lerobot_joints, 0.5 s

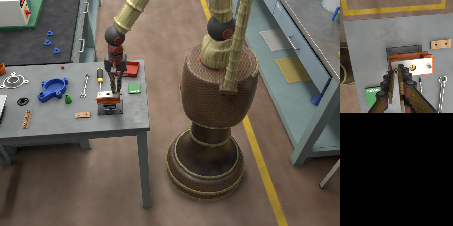R joints -30 10 26 106 -2 33 112, 481 259 970, 8 3 -100, 98 17 8, 7. Torso joints 239. Base. Camera 140 1290 1974, 6 -67 -74, -99 -11 2
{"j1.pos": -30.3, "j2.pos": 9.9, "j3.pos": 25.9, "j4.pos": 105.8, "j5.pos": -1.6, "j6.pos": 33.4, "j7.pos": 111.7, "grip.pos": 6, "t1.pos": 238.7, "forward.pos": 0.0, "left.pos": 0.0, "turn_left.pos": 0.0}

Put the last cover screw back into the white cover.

{"j1.pos": -30.2, "j2.pos": 10.2, "j3.pos": 26.2, "j4.pos": 105.9, "j5.pos": -1.7, "j6.pos": 32.8, "j7.pos": 111.7, "grip.pos": 0, "t1.pos": 238.7, "forward.pos": 0.0, "left.pos": 0.1, "turn_left.pos": 0.0}
